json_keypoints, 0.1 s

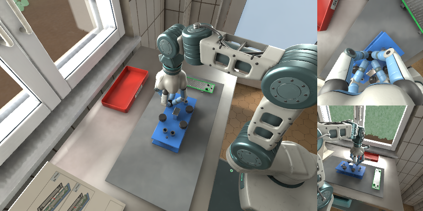R 534 -10 1030, 0 0 -100, -100 0 0, 18, tips 0 -19 157, 19 0 157, 0 18 158, -19 0 157. Base. Camera 380 379 1570, 27 -52 -81, -89 -45 -2
{"arm": {"points": [533.8, -10.6, 1150.4, 552.8, -10.1, 1030.4, 514.7, -10.3, 1030.5], "thumb": [0.0, -18.7, 157.2], "index": [18.5, 0.0, 157.4], "middle": [0.0, 18.4, 157.6], "ring": [-18.7, 0.0, 157.3]}, "base": [0.0, 0.0, 0.000]}

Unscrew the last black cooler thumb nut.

{"arm": {"points": [534.1, -9.6, 1150.9, 553.0, -10.1, 1030.8, 514.5, -10.2, 1031.0], "thumb": [0.0, -18.7, 157.6], "index": [18.5, 0.0, 157.9], "middle": [0.0, 18.8, 157.7], "ring": [-18.9, 0.0, 157.8]}, "base": [0.1, 0.0, 0.000]}
